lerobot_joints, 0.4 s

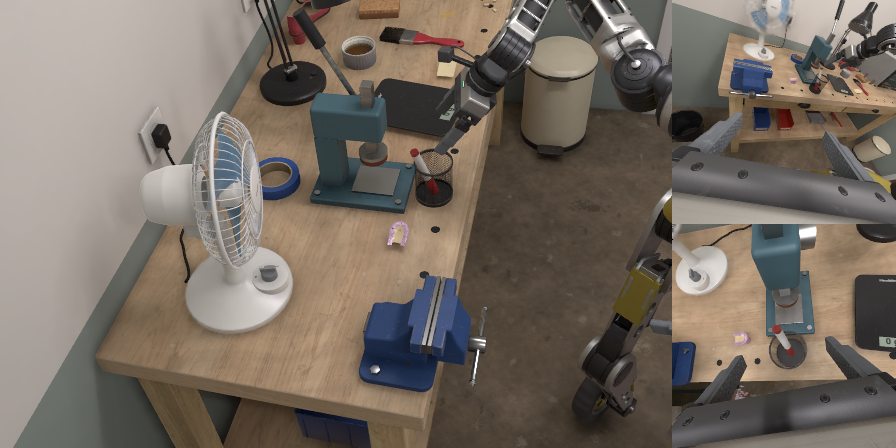R joints 59 121 -51 139 -104 75 -105, 288 -476 182, 38 -41 -83, -73 -69 0, 110. L joints 45 47 -24 127 -81 69 -7, 379 72 240, 19 -87 -45, -95 -27 13, 110. Torso joints 413. Camera 1112 341 1147, -38 -58 -72, -76 64 -11
{"right_j1.pos": 59.3, "right_j2.pos": 121.1, "right_j3.pos": -51.1, "right_j4.pos": 139.3, "right_j5.pos": -104.0, "right_j6.pos": 75.4, "right_j7.pos": -105.1, "right_grip.pos": 100, "left_j1.pos": 45.0, "left_j2.pos": 47.5, "left_j3.pos": -23.7, "left_j4.pos": 127.2, "left_j5.pos": -80.8, "left_j6.pos": 68.7, "left_j7.pos": -7.1, "left_grip.pos": 100, "t1.pos": 412.8}

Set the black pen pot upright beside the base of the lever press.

{"done": true}
